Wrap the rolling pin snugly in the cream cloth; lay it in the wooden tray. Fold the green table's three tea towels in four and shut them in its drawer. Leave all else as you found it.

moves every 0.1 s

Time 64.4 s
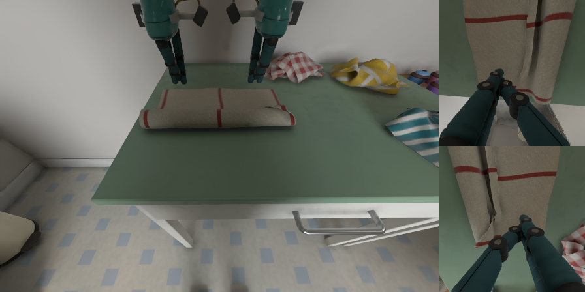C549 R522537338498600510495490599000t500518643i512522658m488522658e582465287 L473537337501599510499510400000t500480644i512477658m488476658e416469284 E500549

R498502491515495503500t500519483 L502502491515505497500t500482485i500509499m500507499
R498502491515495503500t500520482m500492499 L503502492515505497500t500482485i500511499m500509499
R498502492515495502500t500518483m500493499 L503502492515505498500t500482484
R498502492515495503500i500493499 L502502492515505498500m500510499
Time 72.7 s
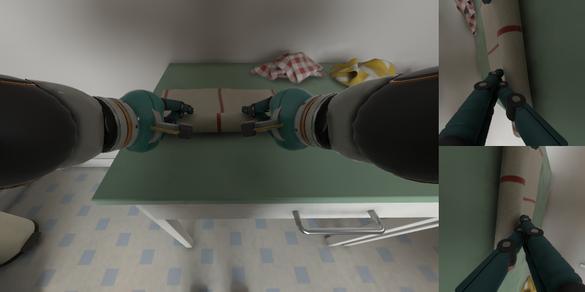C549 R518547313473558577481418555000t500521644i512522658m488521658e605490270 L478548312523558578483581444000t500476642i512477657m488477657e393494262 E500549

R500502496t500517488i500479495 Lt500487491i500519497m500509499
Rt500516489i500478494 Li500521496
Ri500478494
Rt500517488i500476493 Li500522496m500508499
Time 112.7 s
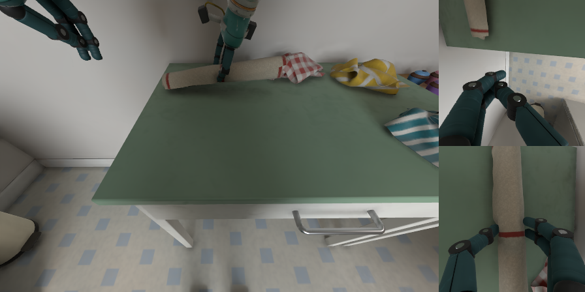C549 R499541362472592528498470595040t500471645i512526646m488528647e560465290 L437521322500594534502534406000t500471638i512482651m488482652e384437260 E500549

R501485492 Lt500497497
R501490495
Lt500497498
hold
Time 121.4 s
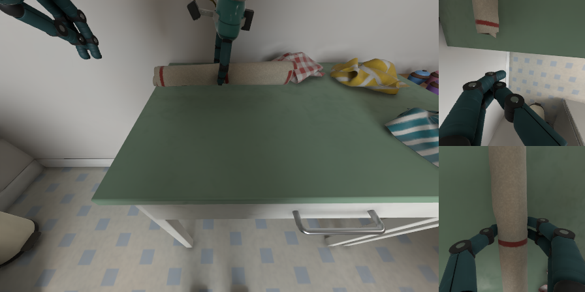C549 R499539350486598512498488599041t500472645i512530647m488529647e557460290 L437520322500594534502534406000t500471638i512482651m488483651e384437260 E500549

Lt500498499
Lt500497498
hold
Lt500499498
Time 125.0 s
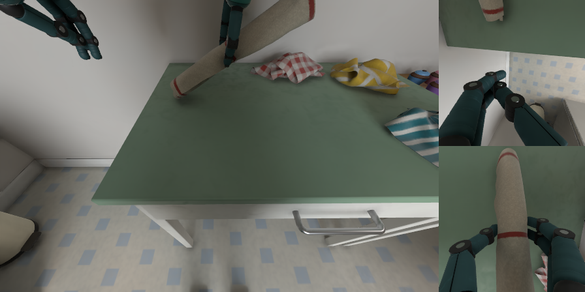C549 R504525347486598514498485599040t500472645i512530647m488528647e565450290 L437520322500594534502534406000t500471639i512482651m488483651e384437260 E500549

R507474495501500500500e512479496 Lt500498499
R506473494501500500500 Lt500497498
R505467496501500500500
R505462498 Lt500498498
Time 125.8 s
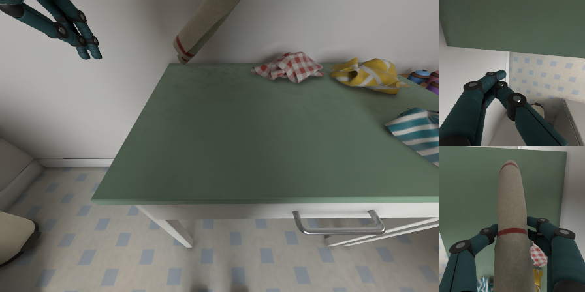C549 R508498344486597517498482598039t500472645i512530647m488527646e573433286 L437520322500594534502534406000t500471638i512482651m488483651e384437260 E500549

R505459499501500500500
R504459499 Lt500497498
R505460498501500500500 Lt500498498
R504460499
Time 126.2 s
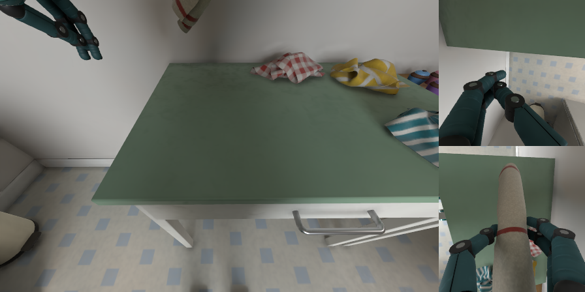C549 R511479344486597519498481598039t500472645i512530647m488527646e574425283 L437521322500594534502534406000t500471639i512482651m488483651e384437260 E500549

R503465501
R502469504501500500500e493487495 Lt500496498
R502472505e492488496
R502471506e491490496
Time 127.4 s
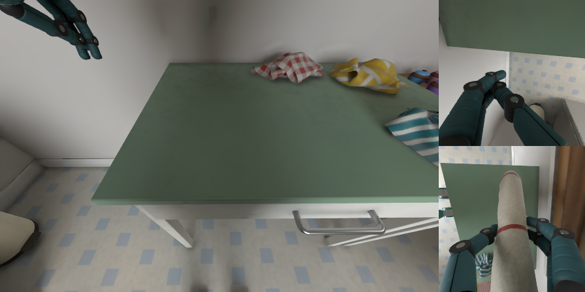C549 R513451348486597520498479598039t500472645i512530647m488526646e564416279 L437520322499594534502534406000t500471639i512482651m488483651e384437260 E500549

R500498500
Lt500499498
Lt500496498
R501499500
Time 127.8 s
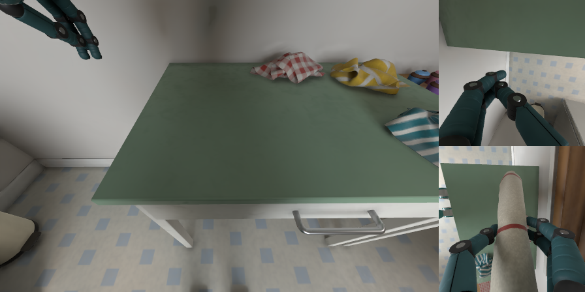C549 R513451348486597520498479598039t500472645i512530647m488526646e564416279 L437520322500594534502534406000t500471639i512482651m488483651e384437260 E500549

R503499500 Lt500496497 B500500502
R504499499501501500500 Lt500498498 B500500504
R506499499 Lt500498498 B501501505
R507499498500501501500 Lt500497498 B501501506
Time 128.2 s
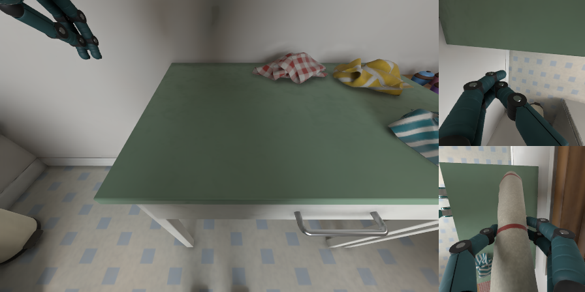C549 R515451348486597521499478598039t500472645i512530647m488526646e566416279 L437520322499594535502535406000t500471638i512482651m488483651e384437260 E500549

R508500498500502501500 Lt500496497 B501501507
R510500498500502500500 B501501509
R512498497500502500500 Lt500497498 B501501510
R513499496500502500500 B501501511
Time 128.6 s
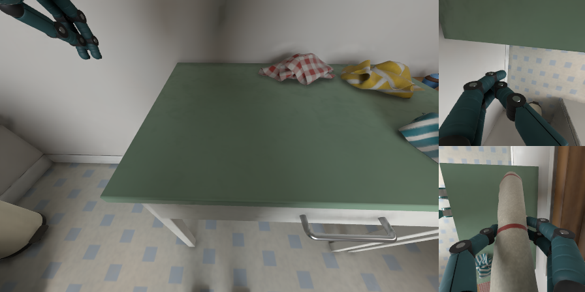C549 R519451347487597521502479598039t500472645i512530647m488526646e571415278 L437520322500594534502534406000t500471639i512482651m488483651e384437260 E500549

R514499496500503500500 Lt500497497 B502502512
R516499496500503500500e514495494 Lt500497498 B502502514
R516499496500503500500 B502502515
R518498494500503500500 Lt500497497 B502502516
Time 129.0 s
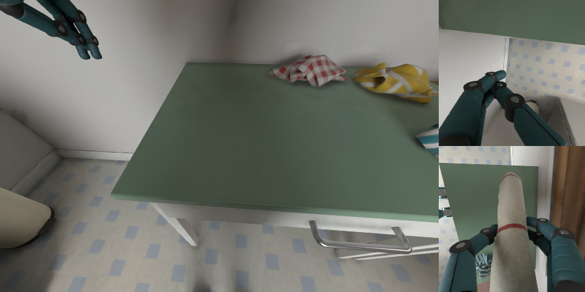C549 R526451346488597522506478597039t500472645i512530647m488526646e578414275 L437520322500594534502534406000t500471639i512482651m488483651e384437260 E500549

R520499493500504500500 Lt500498498 B502502517
R521500494500504501500 B502502518
R521500493499504501500 Lt500496497 B502502519
R521499492499504500500 Lt500496498 B503502520
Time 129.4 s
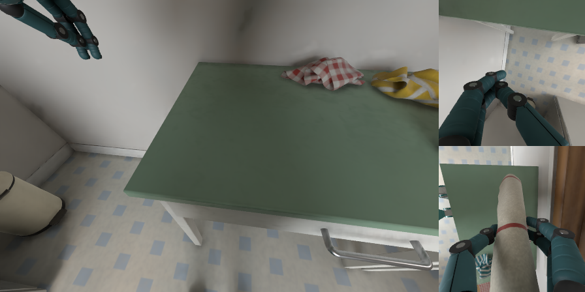C549 R535451343488597522512479597038t500472645i512530647m488526646e587414272 L437520322500594534502534406000t500471638i512482651m488483651e384437261 E500549

R522498491500504500500 B503502521
R523499491500504500500 Lt500497497 B503503522
R524499490500504500500t500521493i500481495m500485496e519497487 Lt500498498 B502503522
R523499490500504500500t500523491i500480494m500484495e518496486 B502503522
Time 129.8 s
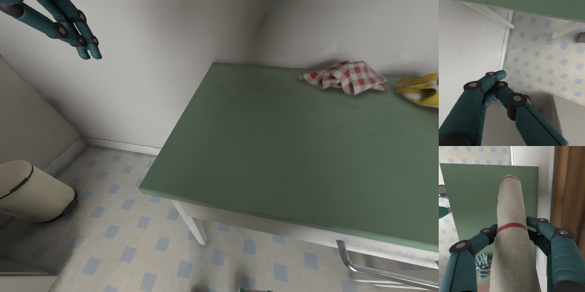C549 R546451339490597523518479596039t500472645i512529647m488526646e595413267 L437520322500594534502534406000t500471638i512482651m488483651e384437261 E500549

R524498488500505500500 Lt500496498 B503503523
R525500488500505500500 Lt500496497i500503500 B503503524
R525499489500505500500t500523492 Lt500496498 B503502524
R525499487500505500500 B503502524
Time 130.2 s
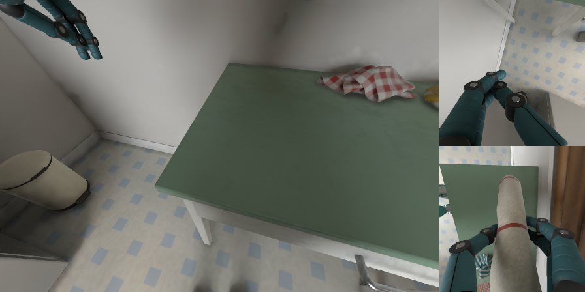C549 R557451334492597524525478594038t500472645i512529647m488526646e604414261 L437521322500594534502534406000t500471639i512482652m488483651e384437261 E500549

R525498486500505500500 Lt500497498 B503503524
R525499486500505500500 Li500503499 B503503524
R523499486500505500500 B503503524
R524499485499505500500 B503503525
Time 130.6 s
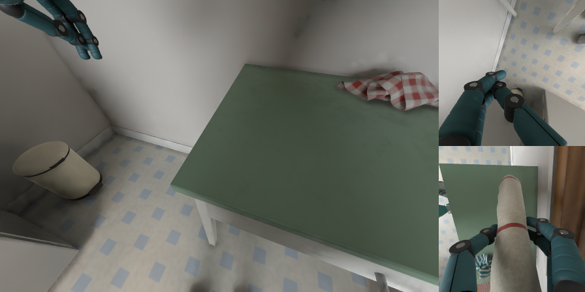C549 R568451328494597525533478592038t500472645i512529647m488526646e613415254 L437520322500594534502534406000t500471639i512482651m488483651e385437261 E500549

R524499484499505500500 Lt500498498 B503503525
R523499484500504500500e514500481 B503503524
R522499484500504500500 B503503523
R521499484500505500500 Lt500496497 B503503523
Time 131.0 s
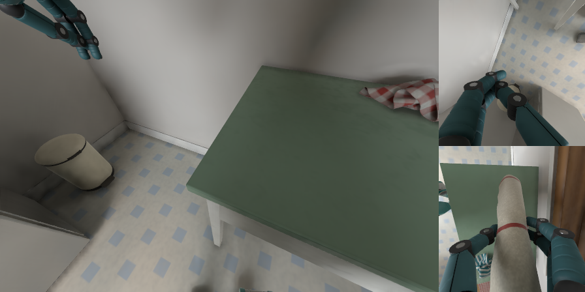C549 R577451322495597525538479590038t500472645i512529647m488526646e619416247 L437520323500594535502535406000t500471639i512482651m488483651e384437260 E500549

R521500485500505500500 Lt500496498 B503503523
R521499485500504500500 Lt500496497 B503503522
R519498484500504500500 Lt500497497 B503502522
R518499484500504500500 Lt500498498 B502502521
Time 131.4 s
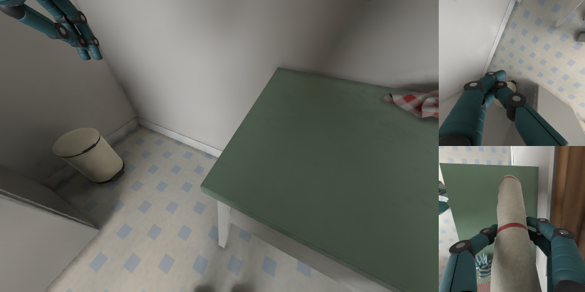C549 R587451315497597526545478587038t500472645i512529647m488526646e625419238 L437521322500594534502534406000t500471638i512482651m488483651e385437261 E500549

R518499484500504501500 Lt500497498 B502502520
R517499484500504500500 Lt500496498 B502503519
R515499486500504500500 B503502519
R513499487499504500500 Lt500497498 B502502518
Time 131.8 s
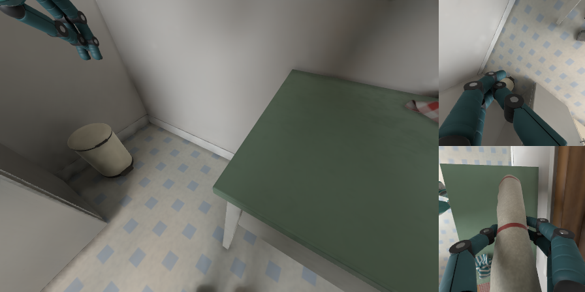C549 R595452308499597526550479584038t500472645i512529647m488526646e629421232 L437521322500594534502534406000t500471639i512482651m488483651e385437261 E500549

R514499487499503500500 Lt500499499 B502502516
R513499487500503500500 B502502515
R511499488500503500500 Lt500498498 B502502514
R510499490500503500500 Lt500497497i500503500 B502502513
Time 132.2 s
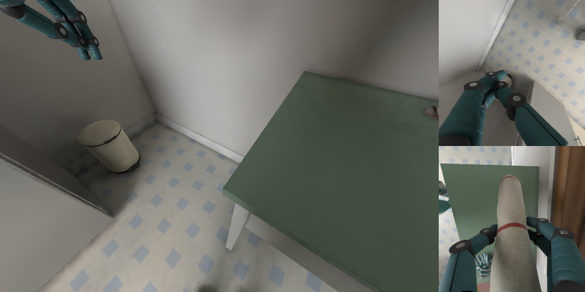C549 R600452303500597525554479582038t500472645i512529647m488526646e632424227 L437521322500594534502534406000t500471639i512482651m488483651e384437260 E500549

R509499490500502500500 Lt500496498 B501501512
R508499491500502500500 Lt500496497 B501501511
R508499491 Lt500496497 B501501509
R506499493500501500500 Lt500498498 B501501508
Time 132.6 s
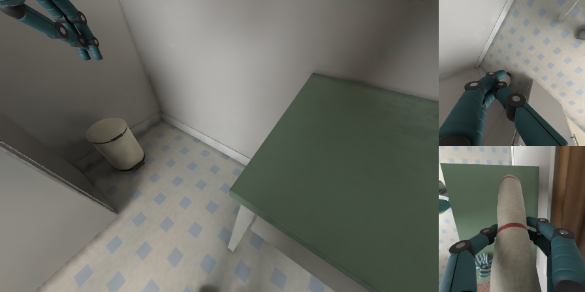C549 R604452299501597525556479580038t500472645i512529647m488526646e633426223 L437521322500594535502535406000t500471639i512482652m488483651e384437260 E500549

R504499495500501500500 Lt500497498 B501501507
R504499496 Lt500496497 B501501505
R503499497500501500500 B501500503
R501499497 Lt500497497 B500500502
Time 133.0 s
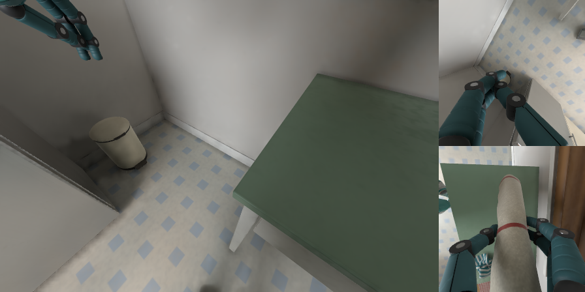C549 R605452298501597525557479579038t500472645i512530647m488526646e634427222 L437521322500594534502534406000t500471639i512482652m488483651e384437260 E500549

Lt500496497i500503499
hold
hold
hold
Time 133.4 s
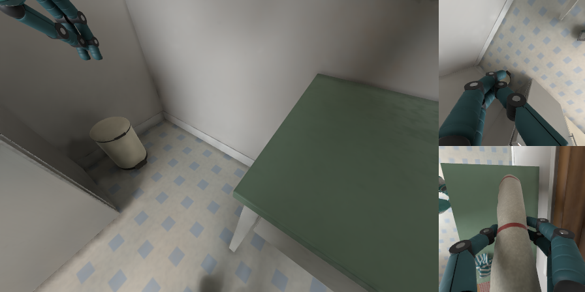C549 R605452298501597525557479579038t500472645i512530647m488526646e634427222 L437521322500594534502534406000t500471639i512482652m488483651e384437260 E500549

R500500500
E495493
E476472
E448441
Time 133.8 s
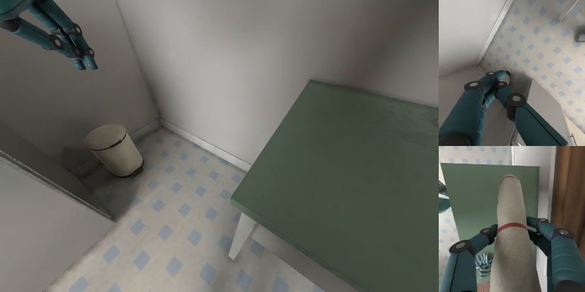C545 R601453302500597525553479582038t500472645i512530647m488526646e634428228 L432522318498594534507534406000t500471639i512482652m488483651e383438253 E497545

E419408
E397383
Li500503499 E388373
E393379
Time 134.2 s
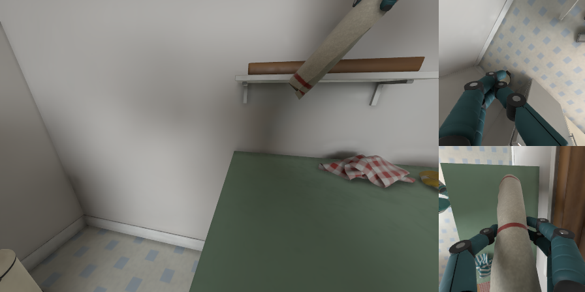C517 R562465334489597523514479597038t500472645i512530647m488526646e622440280 L401534277484594530546534418000t500471639i512482652m488483651e383450197 E472517

E412400
E442434
hold
hold
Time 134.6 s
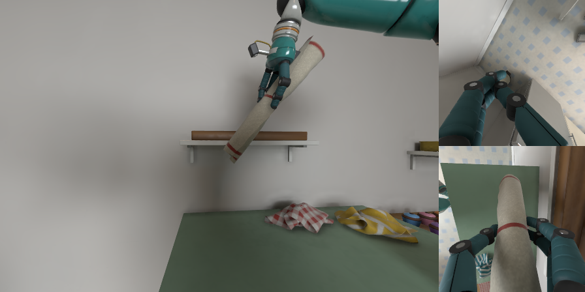C500 R533472346484597519489479597038t500472645i512530647m488526646e605447309 L391541252477594525565534432000t500471639i512482651m488483651e394457169 E457500

hold
hold
hold
hold
hold
hold
hold
hold
hold
hold
hold
hold
hold
hold
hold
hold
hold
Li500503499
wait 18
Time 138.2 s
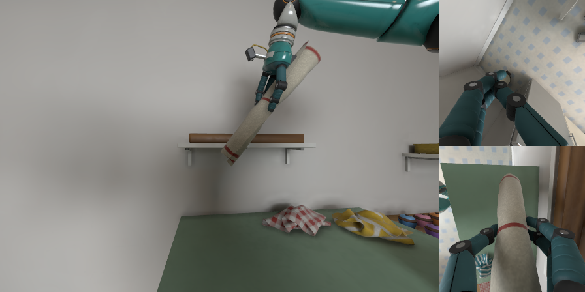C500 R532472346484597519489479597038t500472645i512530647m488525646e604447310 L391541251476594525565534433000t500471639i512482651m488483651e394457169 E457500

Ri500479494
hold
hold
hold
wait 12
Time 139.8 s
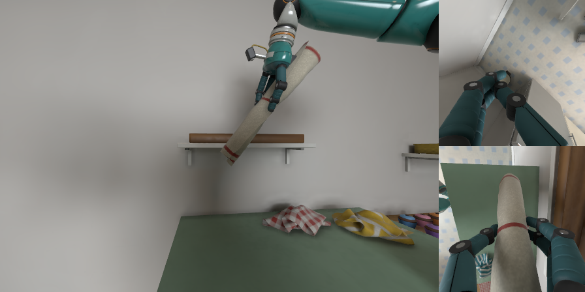C500 R532472346484597519489479597038t500472645i512530647m488525646e604447310 L391541251476594525565534433000t500471639i512482651m488483651e394457169 E457500

hold
hold
hold
hold
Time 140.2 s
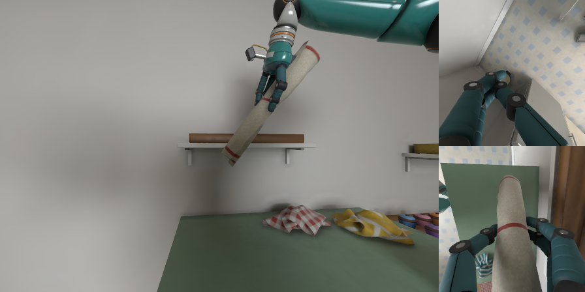C500 R532472346484597519489479597038t500472645i512529647m488526646e604447309 L391541251476594525565534433000t500471639i512482651m488483651e394457169 E457500

hold
hold
hold
hold
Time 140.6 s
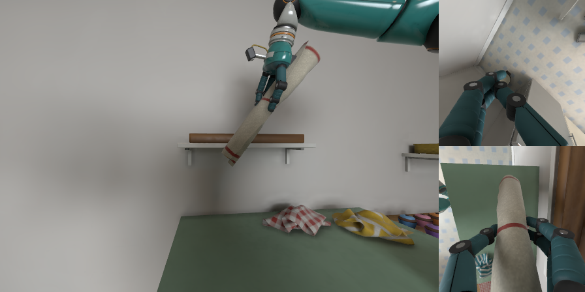C500 R532472346484597519489479597038t500472645i512529647m488526646e604447309 L391541251476594525565534433000t500471639i512482651m488483651e394457169 E457500

hold
hold
hold
hold
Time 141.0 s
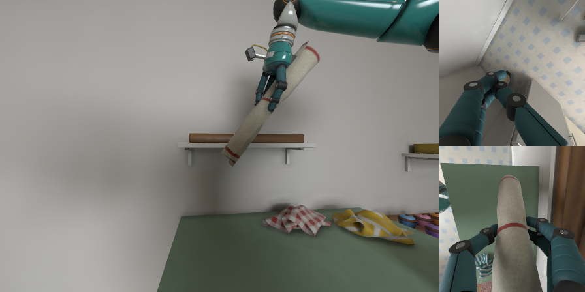C500 R532472346484597519489479597038t500472645i512529647m488526646e604447310 L391541251476594525565534433000t500471639i512482651m488483651e394457169 E457500

hold
R501496500501499505500
R501495501501498509500
R501497502500498510500
